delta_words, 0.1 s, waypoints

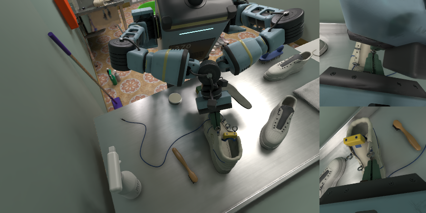R 169 534 295, 19 86 -48, -98 18 -8, 2. L 171 552 324, -1 47 -88, -100 0 2, 4. Base. Camera 1560, -7 80 60, 100 8 0

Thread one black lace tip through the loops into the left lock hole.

R right 0 tipaway 0 close 2 L right 0 tipaway 0 open 10 B500500500
